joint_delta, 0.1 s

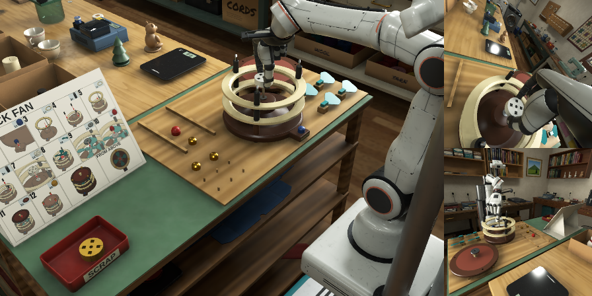R joints 6 -13 111 -38 56 24, 562 -97 170, 3 -3 -100, 84 -55 4, 32, tips 22 29 177, 21 101 178, 9 64 89, -14 61 79, -31 59 73. Torso joints 305. Base. Camera -240 860 883, 56 -54 -62, -71 -70 -3

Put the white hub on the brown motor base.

R503501504502493501485t501510498i501491498m500500500r500500500l501500500 B500500500
